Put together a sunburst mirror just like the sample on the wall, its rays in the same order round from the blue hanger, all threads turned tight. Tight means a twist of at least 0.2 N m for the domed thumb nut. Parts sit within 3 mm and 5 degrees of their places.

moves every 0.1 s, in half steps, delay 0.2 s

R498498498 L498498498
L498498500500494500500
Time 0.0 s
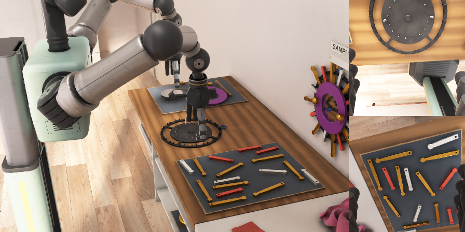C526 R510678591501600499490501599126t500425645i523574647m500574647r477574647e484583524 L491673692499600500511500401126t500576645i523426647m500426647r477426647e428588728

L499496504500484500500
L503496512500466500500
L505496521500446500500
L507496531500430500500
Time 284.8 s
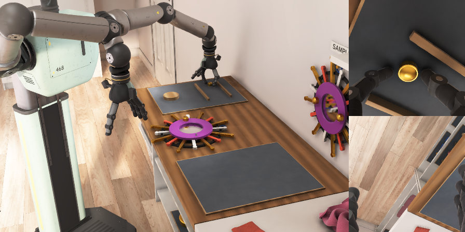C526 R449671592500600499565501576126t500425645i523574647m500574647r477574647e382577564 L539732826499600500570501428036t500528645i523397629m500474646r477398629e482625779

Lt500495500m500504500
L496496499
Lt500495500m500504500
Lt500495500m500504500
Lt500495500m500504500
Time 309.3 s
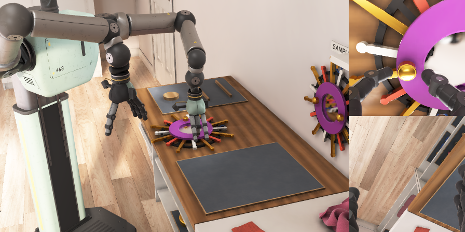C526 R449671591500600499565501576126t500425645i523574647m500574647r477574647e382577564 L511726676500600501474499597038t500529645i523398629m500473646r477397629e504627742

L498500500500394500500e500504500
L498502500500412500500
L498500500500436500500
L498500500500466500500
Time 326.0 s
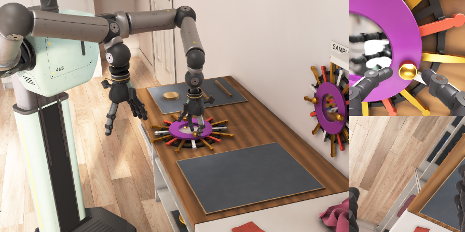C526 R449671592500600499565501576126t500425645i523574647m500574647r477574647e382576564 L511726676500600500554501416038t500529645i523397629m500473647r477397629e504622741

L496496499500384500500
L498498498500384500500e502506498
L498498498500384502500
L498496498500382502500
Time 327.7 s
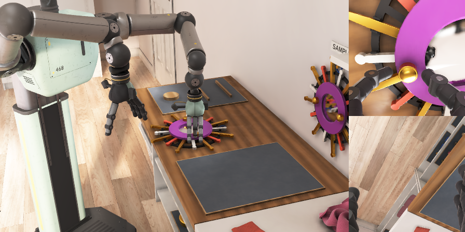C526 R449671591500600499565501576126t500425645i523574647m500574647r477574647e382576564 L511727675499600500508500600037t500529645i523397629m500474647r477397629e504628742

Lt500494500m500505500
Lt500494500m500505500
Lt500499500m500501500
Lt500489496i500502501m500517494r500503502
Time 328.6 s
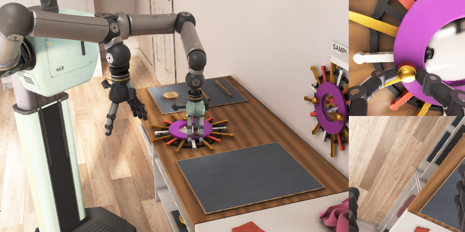C526 R449671591500600499565501576126t500425645i523574647m500574647r477574647e382576564 L511728676499600500507500600020t500520645i523401632m500482646r477402633e504629742

L496496499500534500500i500507505r500507504
L496496499500554498500r500507504
L496496499500570498500r500507504
L496496499500578500500i500503502r500507504
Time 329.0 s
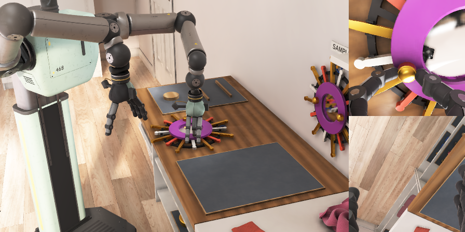C526 R449671592500600499565501576126t500425645i523574647m500574647r477574647e382576564 L511728676499600500525500597020t500520644i523409639m500482646r477411639e504628742

L496496501500578500500i500503502r500507504
L496496501500578498500i500503502r500507503e503492493
L496496501500578498500
L496496501500578498500
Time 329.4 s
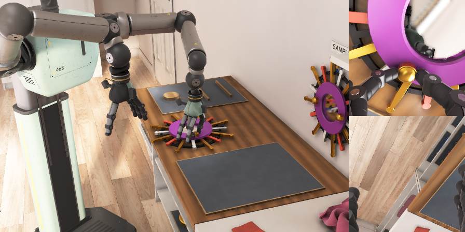C526 R449671591500600499565501576126t500425645i523574647m500574647r477574647e382576564 L511728676499600500573501569020t500519644i523413641m500482646r477418643e504627742

L496496501500578500500
L496496501500578500500e506490488
L496496501500578498500
L496496501500576498500
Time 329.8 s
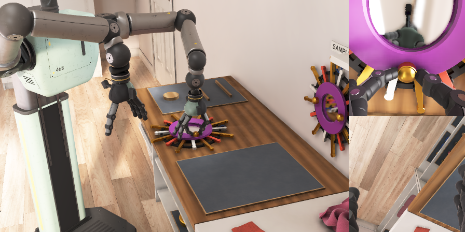C526 R449671591500600499565501576126t500425645i523574647m500574647r477574647e382576564 L511728676499600500599501516020t500519644i523414642m500482646r477422645e504626742

L496496501500578498500
L496496501500578498500
L496496501500578498500
L497496503500578498500e505490493
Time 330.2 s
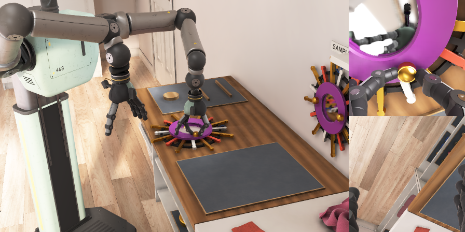C526 R449671591500600499565501576126t500425645i523574647m500574647r477574647e382576564 L511728676499600500594501467020t500520644i523414642m500482646r477423645e504624741

L497496503500576498500
L496496501500578498500
L498496500500576498500
L498496500500578500500
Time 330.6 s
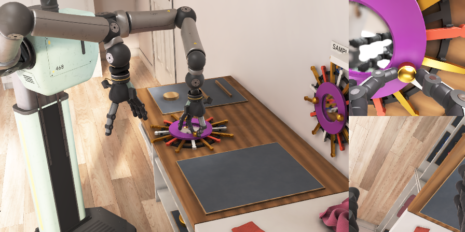C526 R449671591500600499565501576126t500425645i523574647m500574647r477574647e382576564 L511728676499600500554500416020t500520644i523414642m500482646r477423645e505623741

L498496500500576500500
L498496500500562498500e500490492
L498496500500544498500
L498494500500524498500
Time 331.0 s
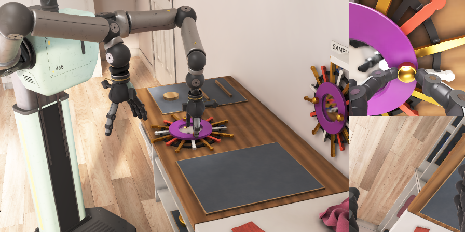C526 R449671591500600499565501576126t500425645i523574647m500574647r477574647e382576564 L511728676499600501501501400020t500520644i523414642m500482646r477423645e505622740

hold
hold
hold
L498496500500514500500
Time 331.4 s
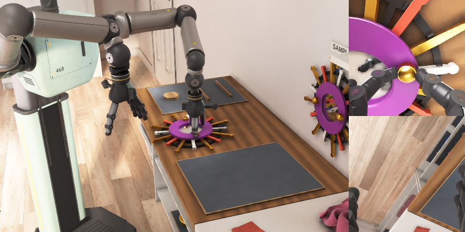C526 R449671591500600499565501576126t500425645i523574647m500574647r477574647e382577565 L511728676500600501486501401020t500520644i523414642m500482646r477423645e505621739

L498496500500532500500
L498496500498548500500
L498496500498562500500
L498496500500568500500
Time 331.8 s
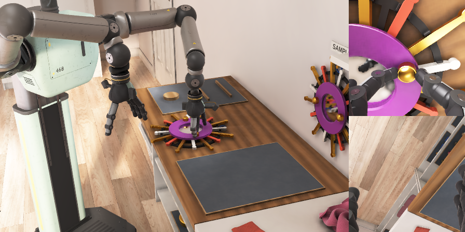C526 R449671591500600499565501576126t500425645i523574647m500574647r477574647e382577565 L511728676499600501470501405020t500520644i523414642m500482646r477423645e505621739

L498496500500568498500e502490489
L498496500498568498500
L498496500498568500500
L498496500500554500500
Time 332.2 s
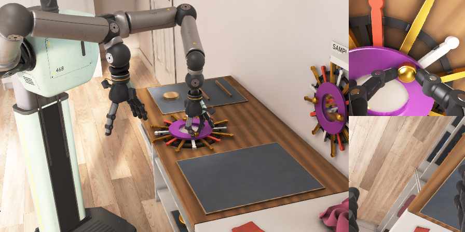C526 R449671591500600499565501576126t500425645i523574647m500574647r477574647e382577564 L511728676500600501428500431020t500520644i523414642m500482646r477423645e505619739

L498496500500540500500
L498496500500522500500
hold
hold
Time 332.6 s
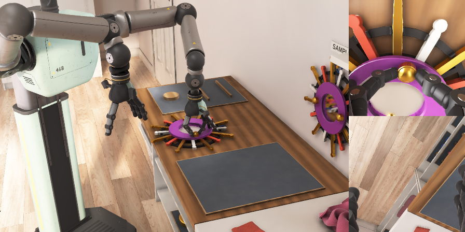C526 R449671591500600499565501576126t500425645i523574647m500574647r477574647e382577564 L511728676499600501408500462020t500520644i523414642m500482646r477423645e505618738

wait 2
Lt500473487i500499499m500539477
L498494500t500486495m500521492
Lt500501500i500499500m500501500
Lm500499500
Li500501501
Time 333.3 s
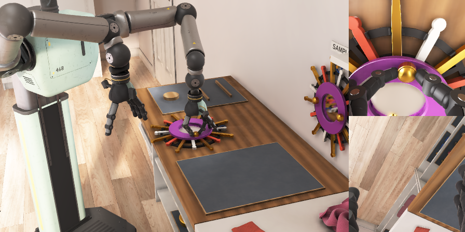C526 R449671591500600499565501576126t500425645i523574647m500574647r477574647e382576564 L511728676499600501407500463020t500520645i523414642m500482646r477423645e505618738

L498496498t500500499m500500499
Lt500501499i500500499m500499499r500498499
Lt500505500i500498498m500495500r500495498
Lt500508500i500493495m500492500r500488494
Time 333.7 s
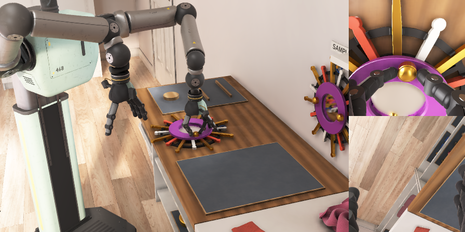C526 R449671592500600499565501576126t500425645i523574647m500574647r477574647e382576564 L511727676499600501407499463025t500522645i523414642m500480647r477423645e505618738

Lt500506500i500487491m500494500r500486492
Lt500503500i500487491r500487492
Li500490492m500499500r500488492
Li500494495r500491493
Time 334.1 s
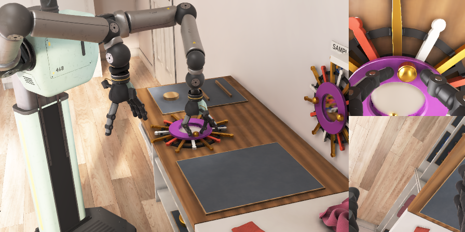C526 R449671591500600499565501576126t500425645i523574647m500574647r477574647e382576564 L511727675499600500407499463036t500528645i523409638m500474646r477413640e505618738

Lr500492494
L498496500i500498498
L498494500500486500500
L496490501500464500500
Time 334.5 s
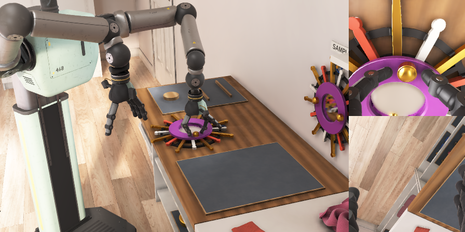C526 R449671591500600499565501576126t500425645i523574647m500574647r477574647e382577564 L511727675499600500407499463038t500529645i523398630m500473646r477401632e505618738

L496492501500436500500e500498500
L498494500500410500500
L498496500500396500500
L498498500500392500500
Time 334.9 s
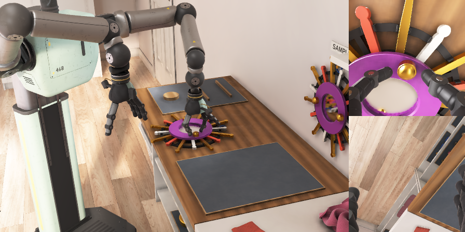C526 R449671591500600499565501576126t500425645i523574647m500574647r477574647e382577564 L511726676499600500416499446038t500529645i523398629m500473646r477397629e505618739

L498498500500390500500
Re504502501 L496498501502392502500e501506496
L496498501502390502500
L498498498500390500500
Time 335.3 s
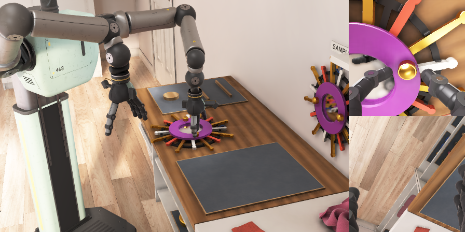C526 R449671591500600499565501576126t500425645i523574647m500574647r477574647e382577564 L511726676500600500487500401038t500529645i523398629m500473646r477397629e504621741

L498500498500392500500
Re504502501 L496500501500392500500e502506498
L496500501500406500500
L498500498500428500500
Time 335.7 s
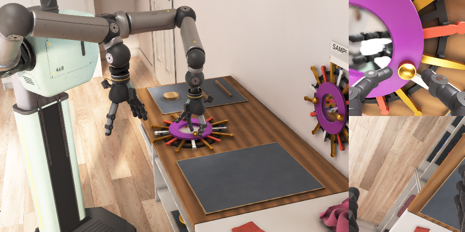C526 R449671591500600499565501576126t500425645i523574647m500574647r477574647e382577564 L511726676499600500556500417038t500529645i523398629m500473646r477397629e504623741

L498502498500454502500
hold
L498498500500496500500
hold
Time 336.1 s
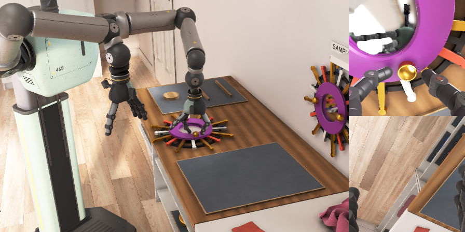C526 R449671591500600499565501576126t500425645i523574647m500574647r477574647e382577564 L511727676499600500595501468038t500529645i523398629m500473646r477397629e504624741

hold
L496500499t500497500m500503500
L496502499t500495500m500504500
L496502499m500504500
